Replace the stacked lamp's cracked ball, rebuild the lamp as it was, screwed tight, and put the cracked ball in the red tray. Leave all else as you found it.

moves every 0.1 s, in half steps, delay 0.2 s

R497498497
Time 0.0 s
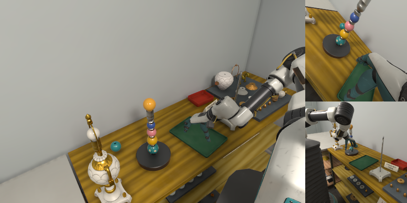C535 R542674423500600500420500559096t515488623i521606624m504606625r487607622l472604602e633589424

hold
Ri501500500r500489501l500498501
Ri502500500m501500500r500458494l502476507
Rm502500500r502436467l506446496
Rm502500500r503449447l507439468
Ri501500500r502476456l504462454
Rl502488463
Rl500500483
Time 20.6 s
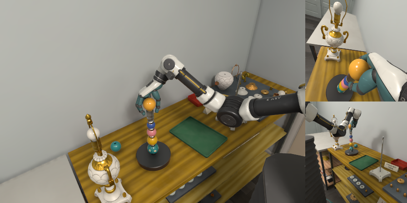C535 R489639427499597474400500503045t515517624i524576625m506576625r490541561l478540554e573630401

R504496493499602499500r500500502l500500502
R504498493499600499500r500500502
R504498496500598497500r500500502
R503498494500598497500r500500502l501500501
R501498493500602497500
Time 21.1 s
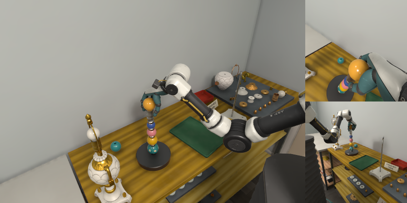C535 R490639426479596483437500578045t515517624i524577625m506576625r490541563l478540558e571639384

R502498491500606497500r500499501
R501496490500602497500r500499501l500499501
R498496490500592497500
R498496493501576499500
R500496494501560499500
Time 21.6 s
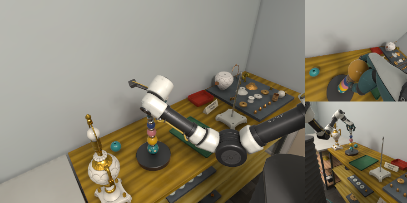C535 R490639426475596508534501594045t515517624i524577625m506576625r490540566l479539559e555631365

R501496496500542500500
R501496496500528500500
R501496496499514499500
hold
hold
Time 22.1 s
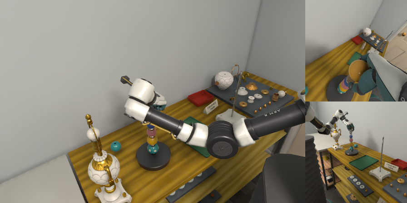C535 R490639426480596517566500575045t515517624i524577625m506576625r490540566l479539560e549624366

R501496496500500500500
hold
Rt500508500i500493500m500492500
R500496497500496500500t500512500i500489500m500489500
R501496496501492501500t500511500i500489500m500489500
R501498496501490501500t500501500i500501500m500501500
R503498497500488500500t500508498i499500500m500500499r500500498l500501498
R503496500500478500500t501517495i499496498m500496497r500500497l501500497
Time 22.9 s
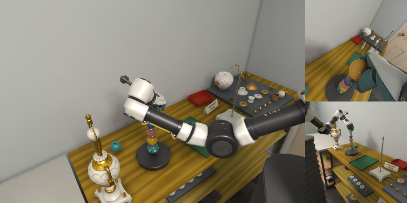C535 R490639426480597517564500577028t515524624i524567625m506567625r490540566l479539560e549624366

R503496500500462500500t501520494i499492498m500492497l501501497
R504496501500440500500t501521494i499490498m500491498r500500497l501501497
R504496504501422501500m499491498r500500497
R502496504501410501500l500500498
R502496504503400500500r500500497l500500498
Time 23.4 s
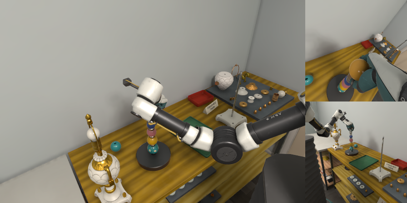C535 R490639425476597509537501593025t516527624i523568625m506567624r490540563l479540556e554630365

R500496503503396500500l500500498
R499496504501396501500
R497496503500398500500r500501498l500501498
R497496500500400500500
R496496499500402500500
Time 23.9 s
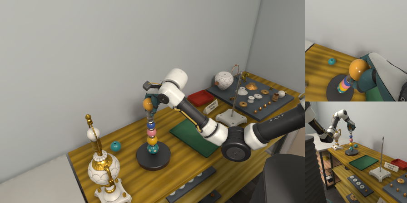C535 R490639426478597487449500586025t516526624i523567625m505565624r491540559l479540553e568640377

R496496499500400500500r499501499l500501499
R496496499499398501500
R494496497499400501500
R496496496499408501500r500502499
R497496494499420501500
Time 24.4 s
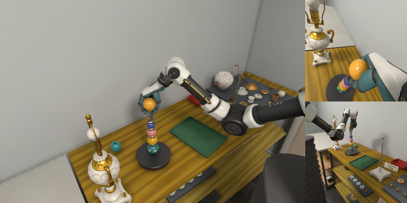C535 R489639426498597475400501510025t516526624i523567625m505565624r490541557l478542551e573631400

R497496494500434500500
R498496496501448501500
R500496494501466501500
R500496494500478500500
hold
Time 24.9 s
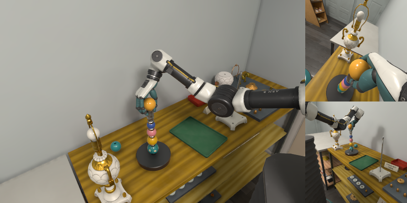C535 R489639426515597479418500443025t516526624i523567625m505565624r490543556l478542551e560612404

hold
hold
R501496496500506500500t500511497i500496499m500496499
R501496496500514500500t501500500i500500501m500499500
R503496497500536500500t500498500i500502500m500502500
